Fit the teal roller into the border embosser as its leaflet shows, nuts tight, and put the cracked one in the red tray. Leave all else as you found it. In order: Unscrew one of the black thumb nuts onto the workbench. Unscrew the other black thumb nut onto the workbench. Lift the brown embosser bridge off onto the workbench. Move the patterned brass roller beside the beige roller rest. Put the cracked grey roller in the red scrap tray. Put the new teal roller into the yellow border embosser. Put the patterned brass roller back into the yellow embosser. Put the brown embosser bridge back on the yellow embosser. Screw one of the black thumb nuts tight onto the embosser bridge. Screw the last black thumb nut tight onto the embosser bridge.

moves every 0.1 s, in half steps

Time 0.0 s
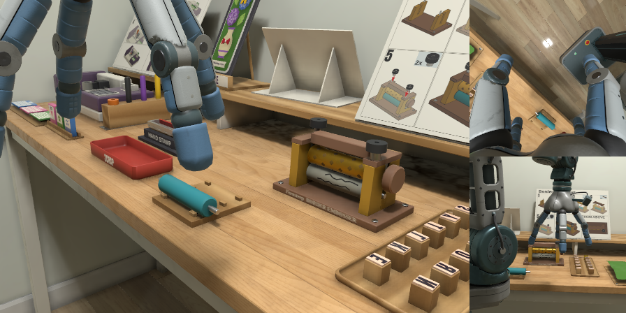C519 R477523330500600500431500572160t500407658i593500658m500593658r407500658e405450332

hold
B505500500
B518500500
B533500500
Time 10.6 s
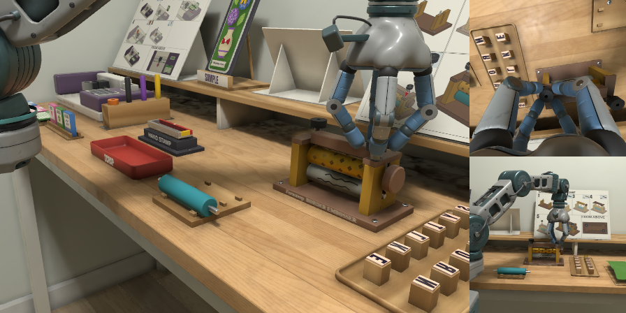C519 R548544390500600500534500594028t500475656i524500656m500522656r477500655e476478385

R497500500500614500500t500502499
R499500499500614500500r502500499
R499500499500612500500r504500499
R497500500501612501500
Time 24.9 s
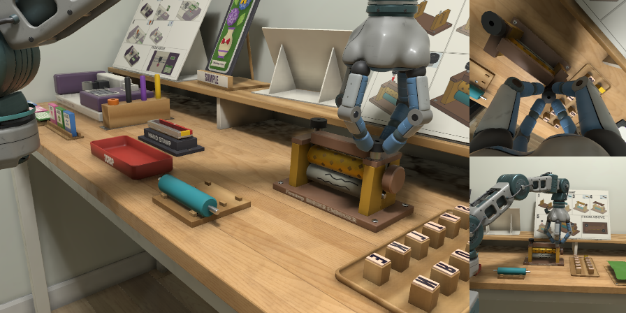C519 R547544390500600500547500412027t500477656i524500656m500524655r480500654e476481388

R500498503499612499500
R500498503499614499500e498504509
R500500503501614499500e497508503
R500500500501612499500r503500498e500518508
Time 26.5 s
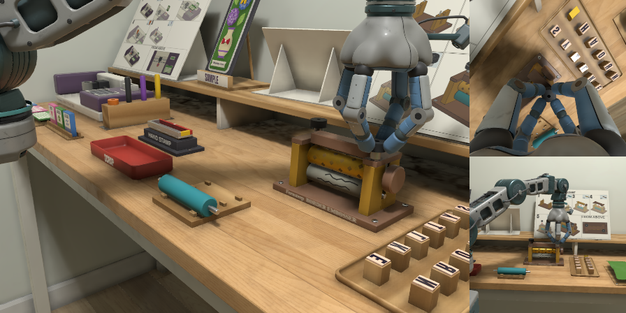C519 R547544390500600499426500433021t500480656i523500656m500520655r483500654e476486391

R500498500501386501500t500512495i481500491m500484492r512500494e498472476
R501498501500388500500e501476484
R501498501500388500500
R501498501500386500500t500511494
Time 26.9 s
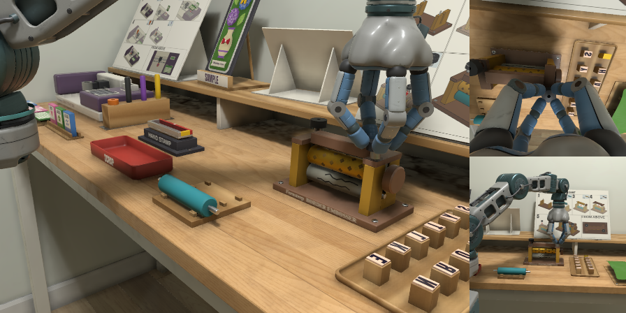C519 R547544390500600499511499401020t500481656i522500656m500520655r483500654e475481388

R502498504500386500500
R502498504501386499500e498496496
R502498504503386500500
R500498506500388500500
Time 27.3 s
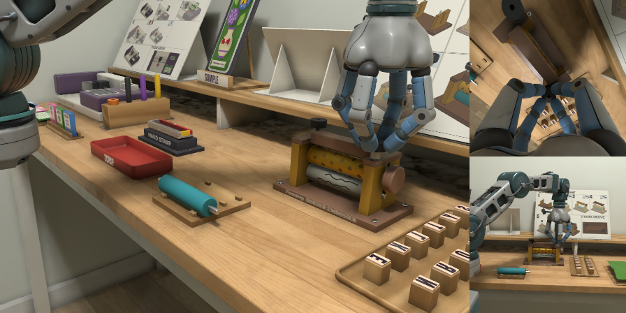C519 R547544389500600500581500441020t500481656i522500656m500520655r482500654e475479386

R502498507500388500500i482499491r513499493
R500498508500386500500
R499498507500384500500
R498498509500386500500
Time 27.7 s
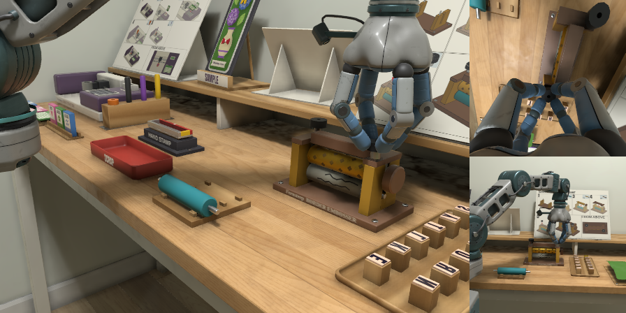C519 R548544389500600500598499521020t500481656i522500656m500520655r482500654e475478385

R498498509500386500500
R498498509500386500500
R496498507499386501500
R495498509499386501500
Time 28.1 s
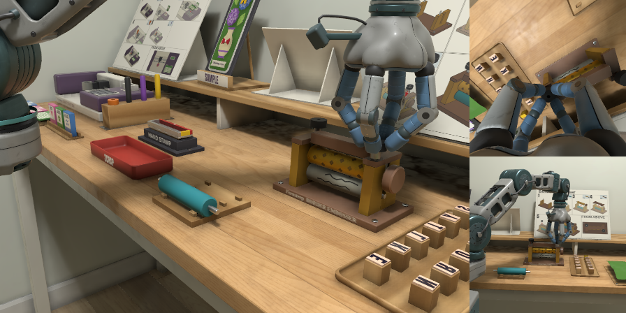C519 R548544389500600500550500586020t500481656i522500656m500520655r482500654e476477384

R495498509499386501500
R493498507500386500500i483499491r514499493
R493498507501386501500i483499491r514499493
R493498505500386503500i483499491r514499493
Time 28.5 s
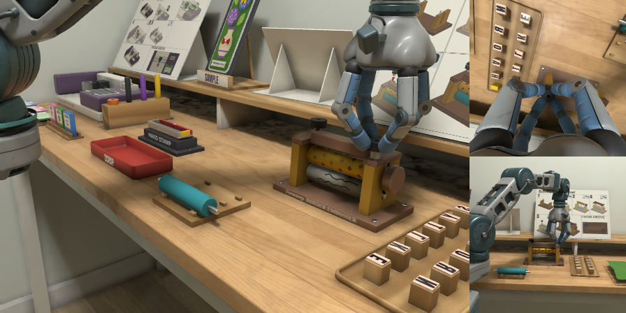C519 R548544390500600500469500595020t500480656i522500656m500520655r482500654e476476382

R493498505499388501500i483499491r514499492
R493498505500388500500i483498491r514499492
R494498503500390500500t500509496i487499493m500488494r510499494
R494498503500410500500t500503499i495500498m500496498r503500499
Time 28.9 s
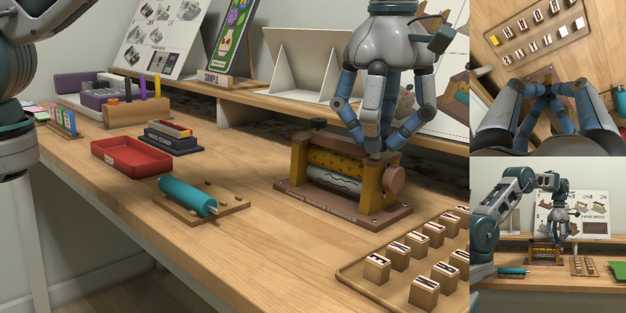C519 R548544390500600500414500551021t500480656i522500656m500520655r483500654e476475380

R496498502500444500500t500499500i501500500m500501500r499500500
R496498502499512501500t500497500i503500500m500503500r496500501
R497500500500576503500m500503500r497500500
R497500500500608500500m500502500
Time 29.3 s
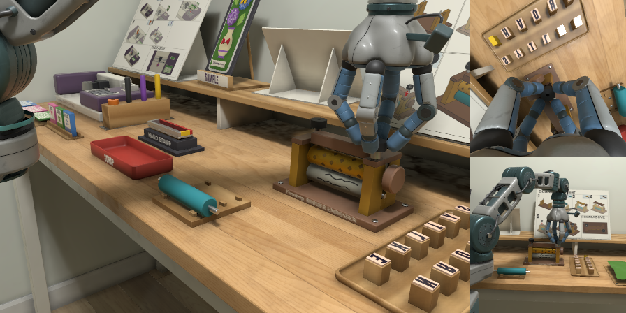C519 R548543390500600500421500561028t500476657i526500656m500522655r479500654e476475380

R499500499500614500500
R497500500500614500500t500501499i499500500
R500502500500614500500
R500500500500614500500t500502499r501500500
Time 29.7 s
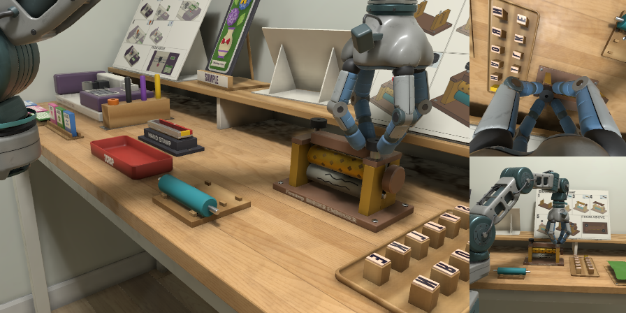C519 R548544390500600500493500600029t500475656i525500656m500523655r478500655e476475382

R499500501500612500500
R497500500500612500500
R497500500500614500500r502500499
R499500501501614501500t500502499r503500499
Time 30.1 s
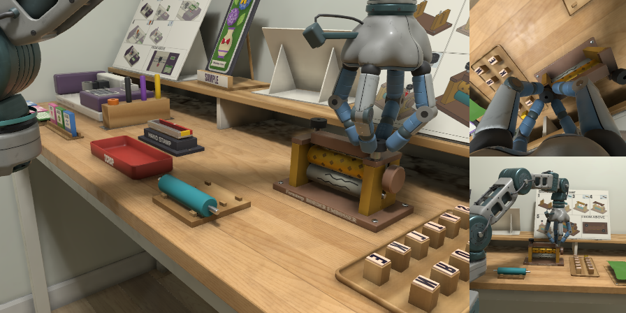C519 R548543390500600500570500572028t500476656i525500656m500523655r477500655e475476384

R500500500501612501500r504500498e503516508
R500500500500612500500r505500498
R499500501500612500500r505500498
R497500500500612500500
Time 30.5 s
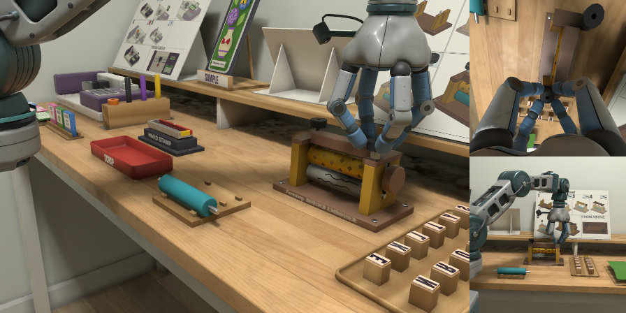C519 R548544390500600500600500497027t500477655i525500656m500523655r477500655e475478386

R499500501500614500500t500499501r506500498
R500500503500614500500m500499500r505500498
R500500503500612500500r505500498
R500500503500612500500
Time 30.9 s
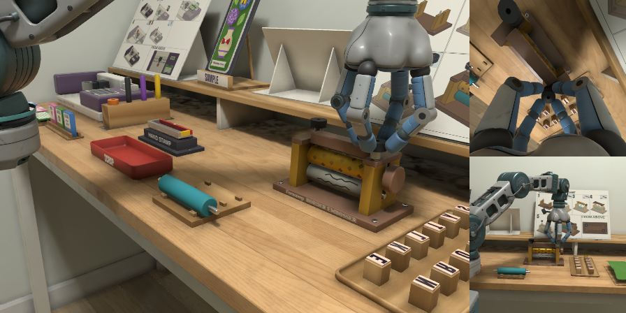C519 R547544390500600500564500423028t500476656i525500656m500523656r479500655e475480387

R500498503500612500500r505500498
R499498501500612500500m500498499
R500500500500612500500
R500500503499612499500m500497499r504500498
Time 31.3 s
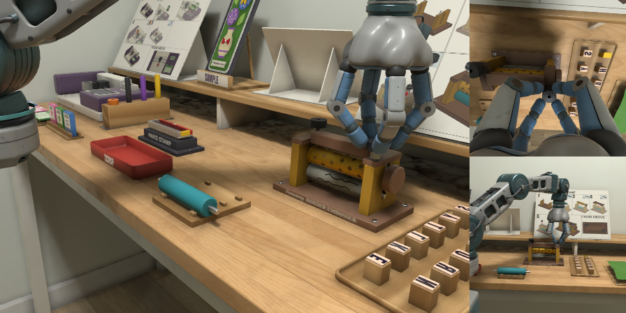C519 R547544390500600500487500401028t500476656i525500656m500524656r481500654e475481388

R501500501499614499500r503500498
R501498501499614499500m500497499
R500500500500608500500t500502501i498500501m500503501r495500502
R500500500500590500500i502500501m500504502r493500504
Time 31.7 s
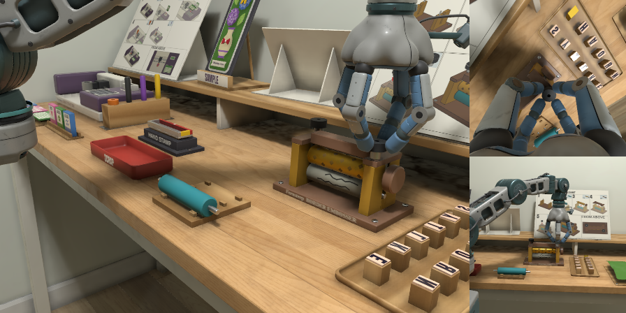C519 R547543390500600500425500434028t500477657i525500657m500523656r480500654e476486391

R499502501500564500500t500503501r493500504
R499502499500534500500t500501500i496500499m500499500r499500501
Rt500507496i486500494m500488495r511500495
Rt500512493i478500490m500479490r520500490
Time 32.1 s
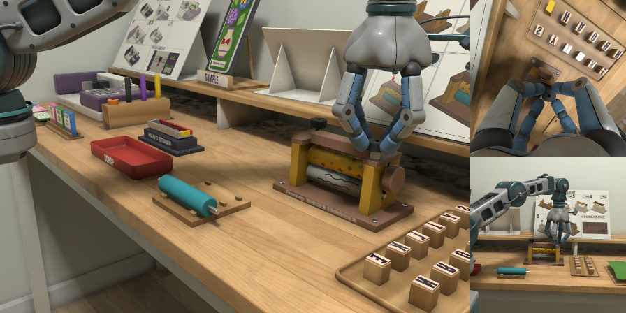C519 R547544390500600500408500460025t500479657i524500657m500523656r478500656e477488392

Rt500509495i484500493m500487494r513500494
R499498501500492500500t500510495i483500492m500488494r510500495
R499498501500454500500t500508497i485500494m500490496r507500497
R500498500500412500500t500510496i483500492m500488495r509500496
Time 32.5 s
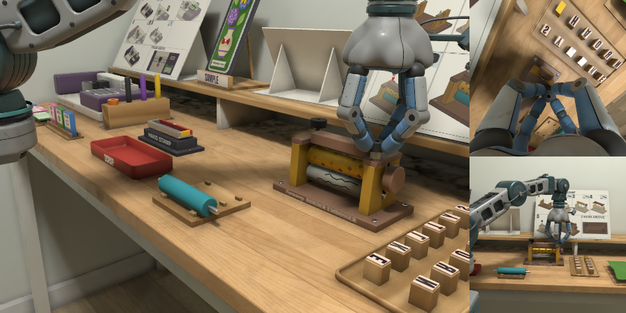C519 R547544390500600500420500440021t500480656i522500657m500520655r482500654e476487392

R500498500500390500500t500508496i485500493m500490495r507500496e492472479
R500498500500386500500t500510495i483500491m500487493r510500495e495464479
R501498501500388500500t500511495i481499490m500485492r512500494
R500498503501388499500t500511495i480499490m500484492r513499494
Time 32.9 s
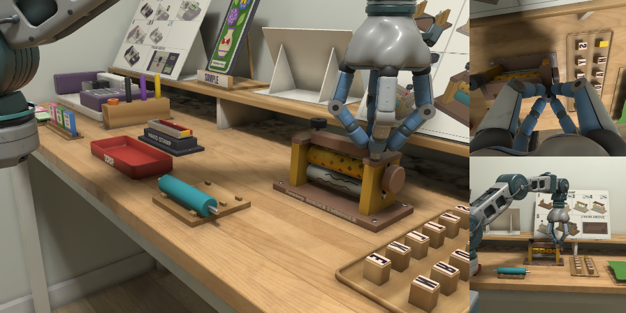C519 R547544390500600499490499401021t500481656i522500656m500520655r482500654e475481389

R500498503503388500500i480499490r513499493
R502498504500386500500i480499490r513499493
R502498504500386500500
R502498504500386500500
